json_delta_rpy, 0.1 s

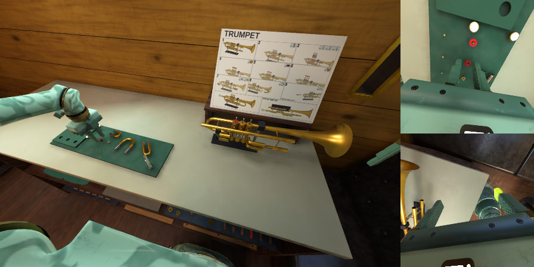R 360 -360 240, -1 0 -100, -87 -50 1, 110. L 425 579 38, 1 0 -100, 100 -4 1, 25. Base. Head 15 48. Camera 146 20 523, 65 17 -74, 26 -97 0

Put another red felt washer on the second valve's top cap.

{"left": {"position": {"x": 0.1, "y": -0.1, "z": -3.4}}}
